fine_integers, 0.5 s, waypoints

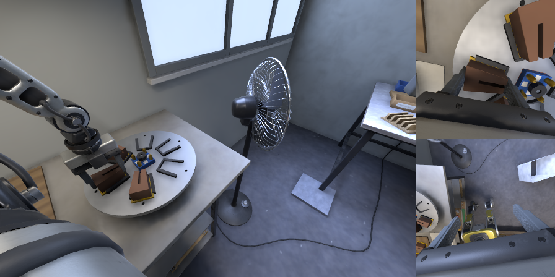R 375 -149 1286, 0 0 -100, 0 -100 0, 110. L 220 436 966, 0 0 -100, 96 -27 0, 74. Base. Head 28 41. Camera 114 40 1351, 67 36 -65, 47 -88 0
37506,-14920,128565,-31409,9,-10,11000,22036,43602,96599,25020,18993,-51,7350,0,0,0,4904,7082

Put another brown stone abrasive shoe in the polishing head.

37557,-14886,128577,-31411,3,-5,11000,22170,43563,96499,25021,18966,-54,8850,6,-7,-5,4887,7073
